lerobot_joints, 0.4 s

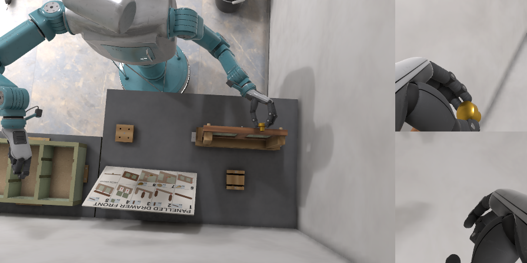R joints 119 44 -70 98 43 -67 5, 668 -241 1269, 75 -42 -51, 64 63 43, 29, tips 16 17 107, 16 77 108, 6 44 74. L joints 1 24 44 131 1 -31 93, 458 546 1096, 100 1 3, 2 -89 -46, 23, tips 15 -27 124, 24 -65 125, 6 -65 126. Torso joints 220. Base. Camera 638 310 2244, -12 0 -99, -5 100 0
{"right_j1.pos": 118.8, "right_j2.pos": 44.5, "right_j3.pos": -70.4, "right_j4.pos": 98.2, "right_j5.pos": 43.2, "right_j6.pos": -67.0, "right_j7.pos": 5.1, "right_grip.pos": 30, "right_thumb_x.pos": 16.1, "right_thumb_y.pos": 16.7, "right_thumb_z.pos": 106.6, "right_index_x.pos": 15.9, "right_index_y.pos": 77.3, "right_index_z.pos": 107.7, "right_middle_x.pos": 6.3, "right_middle_y.pos": 43.8, "right_middle_z.pos": 74.4, "left_j1.pos": 1.4, "left_j2.pos": 24.0, "left_j3.pos": 43.7, "left_j4.pos": 131.4, "left_j5.pos": 1.5, "left_j6.pos": -30.8, "left_j7.pos": 93.2, "left_grip.pos": 24, "left_thumb_x.pos": 14.8, "left_thumb_y.pos": -26.8, "left_thumb_z.pos": 124.4, "left_index_x.pos": 23.8, "left_index_y.pos": -65.3, "left_index_z.pos": 125.0, "left_middle_x.pos": 5.9, "left_middle_y.pos": -65.1, "left_middle_z.pos": 125.7, "t1.pos": 219.7, "forward.pos": 0.0, "left.pos": 0.0, "turn_left.pos": 0.0}

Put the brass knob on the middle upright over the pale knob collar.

{"right_j1.pos": 118.8, "right_j2.pos": 44.5, "right_j3.pos": -70.4, "right_j4.pos": 98.3, "right_j5.pos": 43.1, "right_j6.pos": -67.0, "right_j7.pos": 5.2, "right_grip.pos": 30, "right_thumb_x.pos": 15.4, "right_thumb_y.pos": 16.1, "right_thumb_z.pos": 107.1, "right_index_x.pos": 15.7, "right_index_y.pos": 77.9, "right_index_z.pos": 107.5, "right_middle_x.pos": 6.3, "right_middle_y.pos": 43.8, "right_middle_z.pos": 74.5, "left_j1.pos": -12.2, "left_j2.pos": 9.4, "left_j3.pos": 45.4, "left_j4.pos": 132.1, "left_j5.pos": -0.8, "left_j6.pos": -12.8, "left_j7.pos": 97.4, "left_grip.pos": 9, "left_thumb_x.pos": 15.8, "left_thumb_y.pos": -40.3, "left_thumb_z.pos": 120.9, "left_index_x.pos": 22.8, "left_index_y.pos": -60.3, "left_index_z.pos": 123.5, "left_middle_x.pos": 5.9, "left_middle_y.pos": -57.5, "left_middle_z.pos": 123.2, "t1.pos": 220.3, "forward.pos": 0.0, "left.pos": 0.1, "turn_left.pos": 0.0}
